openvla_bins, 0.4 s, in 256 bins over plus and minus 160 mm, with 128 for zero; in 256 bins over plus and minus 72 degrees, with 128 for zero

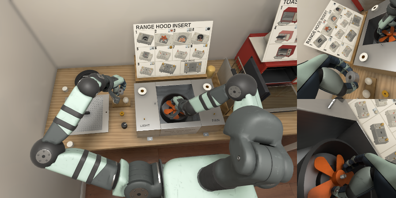R 156 48 1024, 0 47 88, -26 -85 45, 48, tips 12 9 105, 20 69 106, 5 70 105, -8 34 55. L -131 -37 818, -1 49 87, -49 75 -43, 21, tips 12 -22 104, 20 -56 105, 6 -55 105, -8 -36 47. Base. Camera 975, 1 -49 -87

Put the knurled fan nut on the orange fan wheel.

156 94 86 128 126 124 152 128 128 128 128 128 128 128 128 128 128 128 128 185 138 155 128 134 139 19 128 128 128 128 128 128 128 128 128 128 128 128 128 128 128
